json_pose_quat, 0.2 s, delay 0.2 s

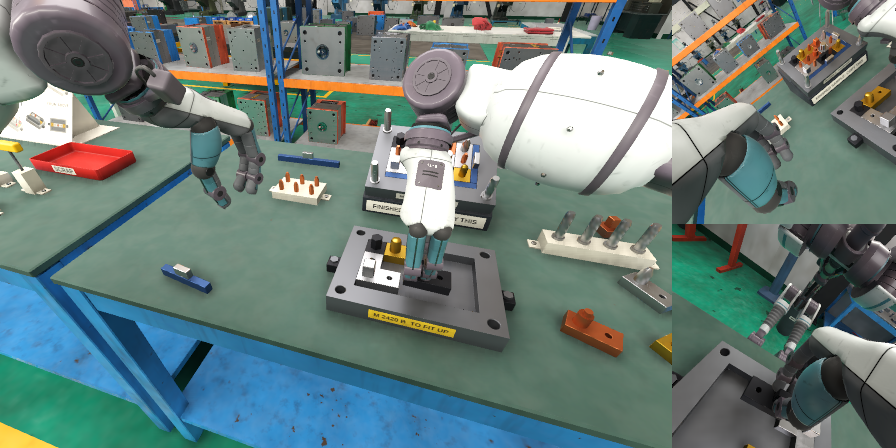R 623 -1 87, 0 1 -100, -100 -1 0, 7, tips 21 43 153, 34 71 155, 9 71 154. L 615 298 173, 0 -1 -100, -98 18 0, 28, tips 21 -34 153, 34 -83 154, 9 -82 154. Base. Camera 260 25 425, 76 23 -61, 29 -96 0
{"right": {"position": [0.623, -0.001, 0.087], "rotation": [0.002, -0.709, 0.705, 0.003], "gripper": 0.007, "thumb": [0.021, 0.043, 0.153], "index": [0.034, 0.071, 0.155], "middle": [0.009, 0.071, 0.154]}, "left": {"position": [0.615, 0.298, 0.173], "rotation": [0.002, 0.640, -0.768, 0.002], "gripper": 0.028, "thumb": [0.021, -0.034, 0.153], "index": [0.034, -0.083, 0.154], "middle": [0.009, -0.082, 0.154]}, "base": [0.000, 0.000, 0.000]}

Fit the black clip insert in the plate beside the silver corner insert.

{"right": {"position": [0.622, 0.000, 0.082], "rotation": [-0.023, -0.709, 0.705, -0.009], "gripper": 0.000, "thumb": [0.024, 0.065, 0.145], "index": [0.031, 0.058, 0.150], "middle": [0.008, 0.061, 0.150]}, "left": {"middle": [0.008, -0.083, 0.154]}}
